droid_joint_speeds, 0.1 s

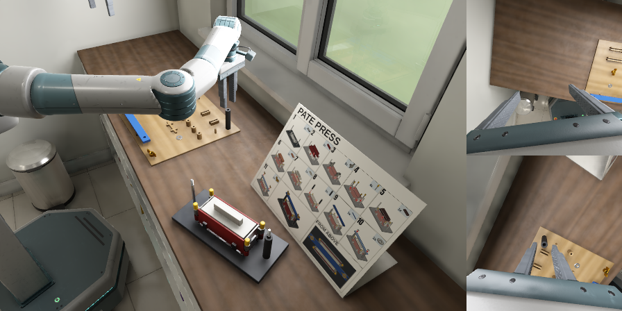R joints 85 52 -78 77 -95 97 -67, 680 -451 130, 0 0 -100, -100 -2 0, 38. L joints 109 37 -94 81 104 -99 45, 676 257 292, 0 0 -100, 0 -100 0, 128. Torso joints 660. Base. Camera -72 -1119 795, 56 48 -68, 65 -76 0

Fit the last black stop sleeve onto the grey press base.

[-0.01, 0.00, 0.00, 0.00, 0.00, -0.01, 0.00, 0.70, 0.00, 0.00, 0.00, 0.00, 0.00, 0.00, 0.00, 0.00, 0.000, 0.000, 0.000, 0.00]
